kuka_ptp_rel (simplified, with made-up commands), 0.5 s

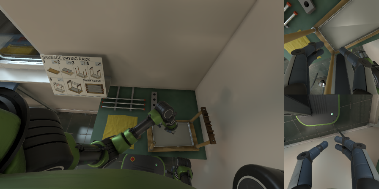R joints 0 -30 78 0 -84 0, 105 -220 750, 7 0 -100, 100 0 7, 16, tips 0 -18 145, 12 16 146, -12 16 146. L joints -43 1 101 32 -92 110, 345 -84 1012, 6 11 -99, -45 -88 -12, 40, tips 0 29 145, 12 -28 146, -12 -28 147. Torso joints 836. Base. Camera 97 13 1825, 49 10 -86, 20 -98 0

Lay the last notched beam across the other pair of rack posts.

R: GRIP(16.0)
L: PTP_REL {A1 10.25, A2 -10.89, A3 0.86, A4 -1.65, A5 -5.16, A6 -28.72}
L: GRIP(40.0)
